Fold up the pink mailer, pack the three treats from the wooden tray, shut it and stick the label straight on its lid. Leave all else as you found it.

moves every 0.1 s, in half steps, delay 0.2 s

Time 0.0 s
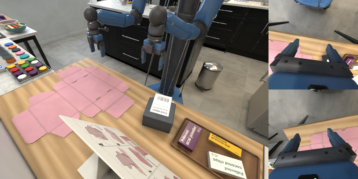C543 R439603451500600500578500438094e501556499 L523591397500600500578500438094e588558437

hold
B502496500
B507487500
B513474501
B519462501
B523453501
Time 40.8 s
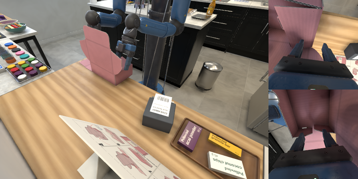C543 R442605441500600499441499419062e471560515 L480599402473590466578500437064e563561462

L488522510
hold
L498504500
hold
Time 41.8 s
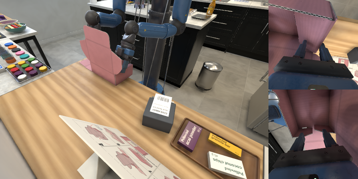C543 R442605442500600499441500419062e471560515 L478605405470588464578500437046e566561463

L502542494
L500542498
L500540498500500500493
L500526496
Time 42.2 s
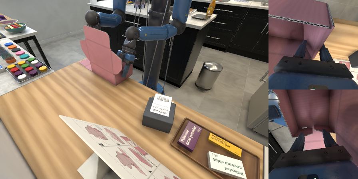C543 R442605442500600500441500419062e471560515 L479613403470588464576500435046e566561463

L502508496
L504498494
L506494492500500500493
hold
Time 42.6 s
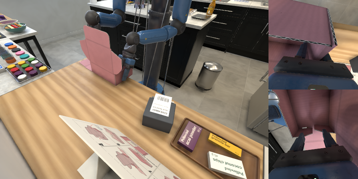C543 R442605442500600500441500419062e471560515 L479618403469588465576500435039e566561463

L504498494498500498493
hold
L502502494498498498493
hold
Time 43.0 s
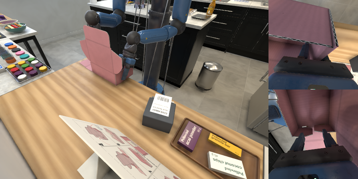C543 R442605442500600499441500419062e471560515 L480617403469588465576501435029e567561464

L502502496498500498493
hold
L502504496492500490493
L504504494483500477500
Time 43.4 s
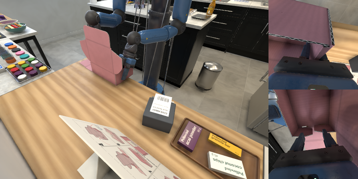C543 R442605442500600500441500419062e471560515 L480617402468588465576502436023e567561464

L502504494481500477500
L500504496489500486500
L498504498494500490493
L496504500
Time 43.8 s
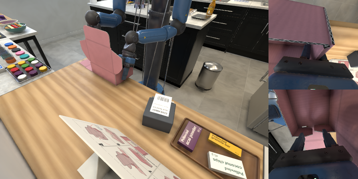C543 R442605442500600500442500419062e471560515 L481617402475588459576491436021e566561463

L494504502496500494493
hold
hold
L494502502496498494504
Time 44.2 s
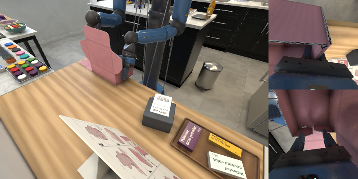C543 R442605442499600500442500419062e471560515 L482618401477588458576489436017e566561462

hold
hold
hold
hold
hold
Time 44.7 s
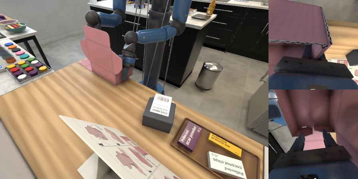C543 R442605442500600500442500419062e471560515 L482618401477588458576489436017e565561462

L494500502504500504500
L494498502513500517500
L494498502513500519493
L496498500508500508500
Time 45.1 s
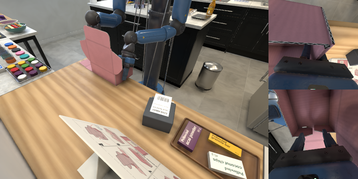C543 R442605442500600500442500419062e471560515 L481618402475588460576492436021e566561463

L498498498502500502493
L498500498
L498500500500500500494
hold
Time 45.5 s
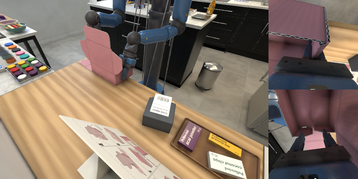C543 R442605442500600500441500419062e471560515 L481617402470588464577500436014e567561464

L498500500500500500495
hold
L500502498496502494500
L502504496487502481500
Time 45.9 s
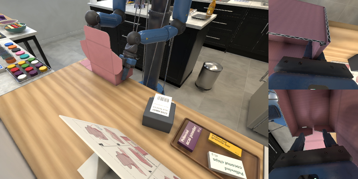C543 R442605442500600500441500419062e471560515 L481617402470588464577500436013e567561464

L502504496485502479500
L502504498489500486500
hold
hold
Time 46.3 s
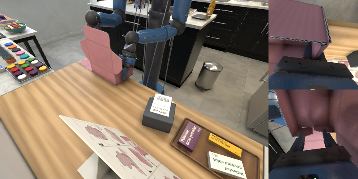C543 R442605442500600500441500419062e471560515 L481617401475588459576491436015e566561463

L500516498494500492497
L500526498
L500532500
L500540500
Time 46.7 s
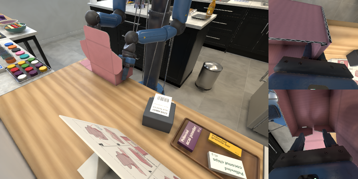C543 R442605442500600500441500419062e471560515 L481618401476588458576490436016e566561462

L500548500
L500548500
L500544500496500492497
L500542500498500494500
